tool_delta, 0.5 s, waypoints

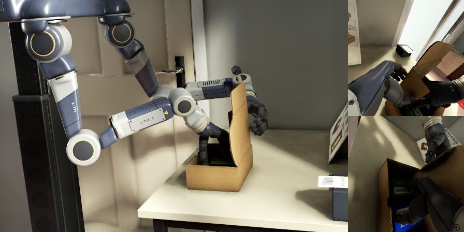R 97 450 1369, 5 100 -5, 81 -1 59, 74, tips 15 2 124, 21 91 125, 4 91 125, -12 91 122, -27 91 109. L 197 355 1425, -54 50 -68, -78 0 63, 49, tips 14 -13 125, 21 -78 126, 4 -77 125, -12 -78 122, -27 -80 109. Base. Camera 498, -2 21 98, 100 7 0

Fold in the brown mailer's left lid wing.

R501498511501500500485t502506501i500501500m500500500l500502499 L503495506500500500499t502502500i500503500m500502500r500503500l500502500 B500500500
